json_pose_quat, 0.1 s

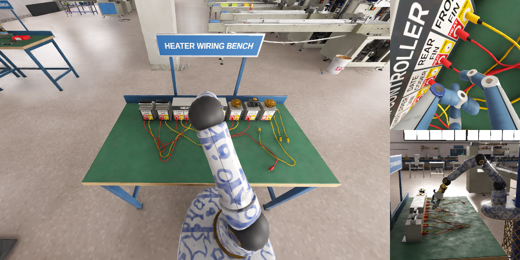R 667 61 78, 49 -1 -87, -87 -1 -49, 26, tips 0 28 103, 15 9 147, -15 9 147. Base. Head 0 49. Camera 18 151 711, 66 0 -75, 0 -100 0
{"arm": {"position": [0.667, 0.061, 0.078], "rotation": [0.173, -0.687, 0.681, -0.184], "gripper": 0.026, "thumb": [0.000, 0.028, 0.103], "index": [0.015, 0.009, 0.147], "middle": [-0.015, 0.009, 0.147]}, "base": [0.000, 0.000, 0.000], "head": [0.000, 0.851]}

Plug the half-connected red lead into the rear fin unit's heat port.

{"arm": {"position": [0.658, 0.061, 0.082], "rotation": [0.171, -0.687, 0.682, -0.183], "thumb": [0.000, 0.029, 0.102], "index": [0.015, 0.008, 0.146], "middle": [-0.015, 0.008, 0.147]}}
